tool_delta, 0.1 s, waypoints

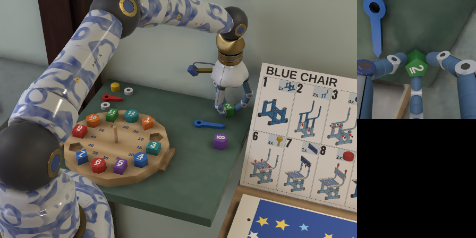R 124 907 1211, 2 100 7, 53 -7 85, 33, tips 0 -24 147, 21 12 147, -21 12 147. Base. Camera 935, 0 62 79, 100 0 0

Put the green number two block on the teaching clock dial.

R501500501500500500494t500503500i497498500m503498500 B500500500
